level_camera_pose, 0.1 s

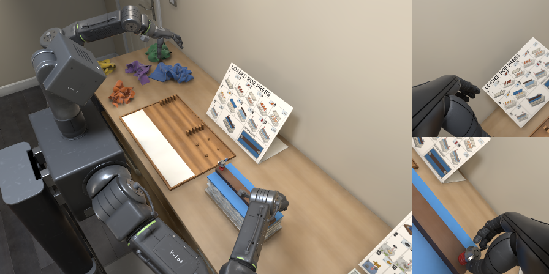R 219 903 547, 0 100 0, 68 0 73, 25, tips 12 21 105, 20 57 105, 6 59 105, -8 34 56, -17 33 50. L -140 630 1102, 18 98 9, -87 20 -46, 81, tips 13 10 103, 18 -89 104, 3 -90 105, -11 -90 102, -24 -88 86. Base. Camera 1082, 0 71 70, 100 0 0
R555726387500600500568500573025t500500500i500500500m500500500r500500500l500500500 L465658525518598509413520454081t500500500i500500500m500500500r500500500l500500500 B500500500

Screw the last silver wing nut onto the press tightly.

R555726387500600500583500556023t500501500i500501500m498497499r500500501 L465657525518598509413520454081
